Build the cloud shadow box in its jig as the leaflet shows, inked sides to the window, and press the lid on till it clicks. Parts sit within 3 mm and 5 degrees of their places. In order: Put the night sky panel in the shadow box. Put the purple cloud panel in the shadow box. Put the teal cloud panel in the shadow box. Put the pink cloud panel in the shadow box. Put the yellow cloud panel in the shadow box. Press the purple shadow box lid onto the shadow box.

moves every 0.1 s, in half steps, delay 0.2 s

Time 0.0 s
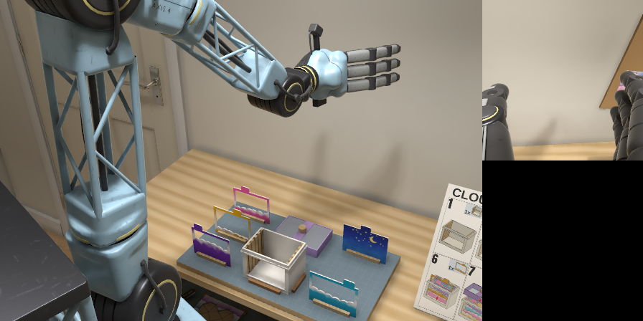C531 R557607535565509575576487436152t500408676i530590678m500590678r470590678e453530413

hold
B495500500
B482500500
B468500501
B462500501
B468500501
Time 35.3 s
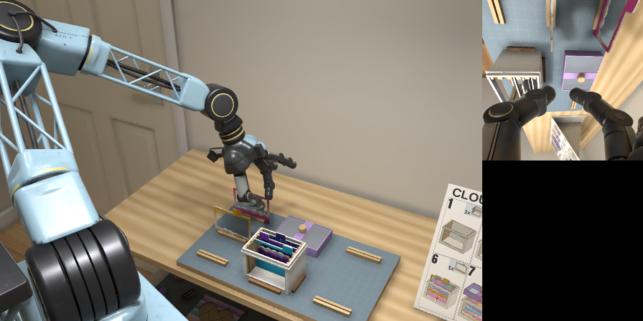C531 R502694538537593492548488587020t500477676i530624657m500520678r470624657e383580498

R464506601
R468512589500498502500e502540519
R481528557e508532518
R494536525500500502500e509524514
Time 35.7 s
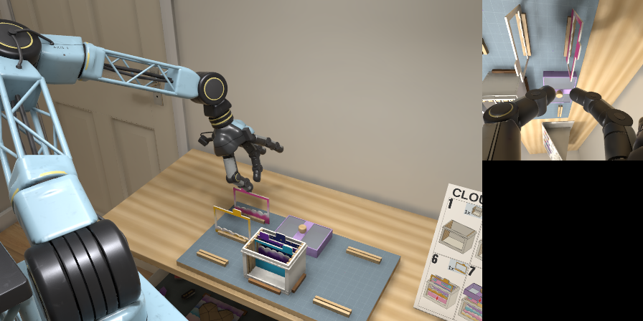C531 R495696558537593491548489587020t500477676i530625657m500520678r470625657e381590502

R499528504e504516509
R500510502e502502502
Re500494498
hold
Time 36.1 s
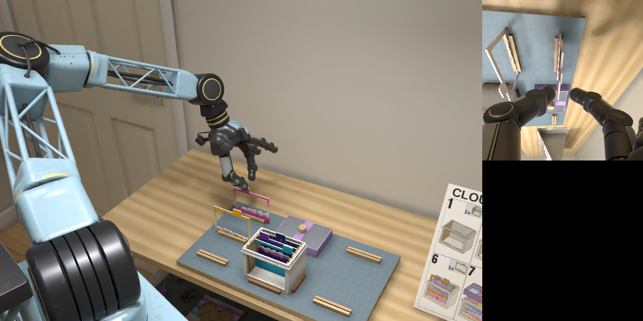C531 R494701562536593491548490587020t500477676i530625657m500520678r470625657e382594504

R500502498t500502500m500498500
R500510498t500505500m500495500
R500520498502500498500m500495500
R500526498t500505500m500495500
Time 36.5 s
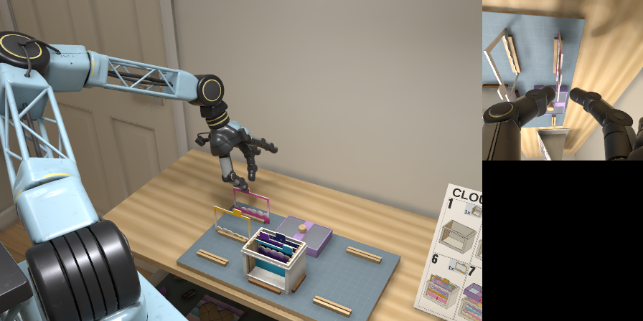C531 R494702561536593491548490587017t500479676i530625657m500519678r470625657e383594504

R498524500t500505500m500495500
R500518500t500505500m500495500
R500510500t500505500m500495500
Rt500505500m500495500
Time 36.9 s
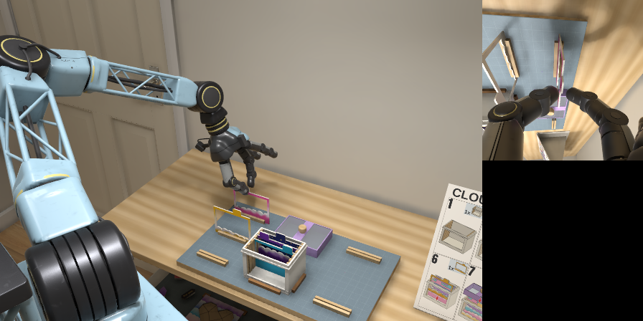C531 R494707561537593492548489587005t500484676i530625657m500513678r470625657e382597505

Rt500505500m500495500
Rt500507497i500497503m500488495r500497503
Rt500515492i500495505m500476487r500495505
Rt500521488i500493506m500467479r500493506
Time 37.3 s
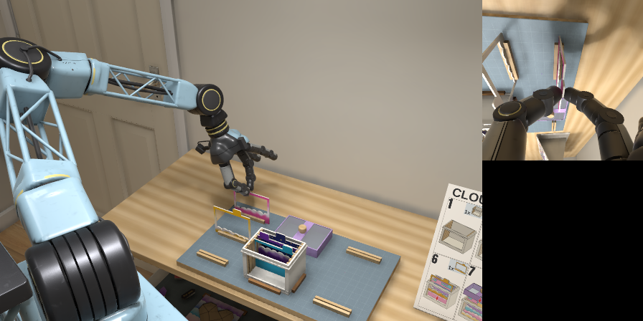C531 R493707561537593492548488587000t500488676i530625657m500510679r470625657e382597505

Ri500492506m500468481r500492506
R500498498t500521489i500492506m500467481r500492506
R500484498i500492506r500492506
R500466500i500492505r500492505
